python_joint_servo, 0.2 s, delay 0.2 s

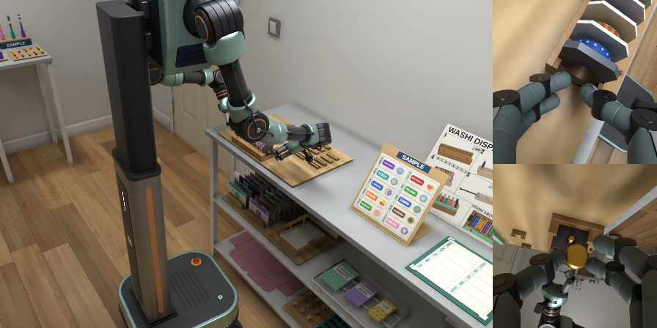R joints 13 1 62 50 -87 145, 436 -67 81, -13 76 -64, -92 -33 -21, 21, tips 0 -17 147, 12 25 147, -12 18 147. L joints -6 14 83 50 -73 25, 400 203 51, 13 -56 -82, -83 -52 23, 12, tips 0 13 145, 12 -12 147, -12 -22 147. Torso joints 905. Base. Camera -451 -1199 943, 46 70 -55, 85 -52 4
right.servo_j([0.219, 0.015, 1.074, 0.875, -1.519, 2.535])
right.gripper.move(0.021)
right.move_thumb(0.000, -0.017, 0.147)
right.move_index(0.012, 0.025, 0.147)
right.move_middle(-0.012, 0.018, 0.147)
left.servo_j([-0.104, 0.248, 1.450, 0.880, -1.279, 0.432])
left.gripper.move(0.012)
left.move_thumb(0.000, 0.013, 0.145)
left.move_index(0.012, -0.012, 0.147)
left.move_middle(-0.012, -0.022, 0.147)
torso.move(0.905)
base.move(0.000, 0.000, 0.000)

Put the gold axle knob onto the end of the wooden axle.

right.servo_j([0.229, 0.008, 1.050, 0.868, -1.512, 2.524])
right.gripper.move(0.017)
right.move_thumb(0.000, -0.015, 0.146)
right.move_index(0.012, 0.024, 0.146)
right.move_middle(-0.012, 0.015, 0.146)
left.servo_j([-0.102, 0.247, 1.448, 0.880, -1.280, 0.432])
left.gripper.move(0.011)
left.move_thumb(0.000, 0.012, 0.146)
left.move_index(0.012, -0.011, 0.146)
left.move_middle(-0.012, -0.021, 0.146)
